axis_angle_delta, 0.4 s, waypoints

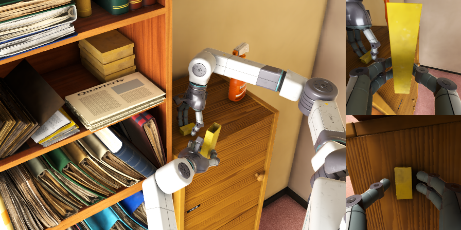R 482 -550 1261, 13 14 -98, 75 -67 0, 45, tips 0 -32 145, 12 31 147, -12 30 147. L 380 -395 1310, -18 -92 -35, -95 25 -17, 19, tips 0 17 145, 12 -19 146, -12 -18 146. Camera 174 678 2281, 23 -76 -61, -96 -29 0

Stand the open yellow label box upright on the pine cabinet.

right position: -3.0 3.7 12.9; rotation: 0.23 -0.43 0.87 15.3; gripper: 5.0; thumb: 0.0 -0.2 0.0; index: 0.0 0.3 0.0; middle: 0.0 0.2 0.0
left position: 0.0 0.0 0.0; gripper: 0.4; thumb: 0.0 -1.6 -0.7; index: 0.0 1.3 -0.5; middle: 0.0 1.3 -0.5
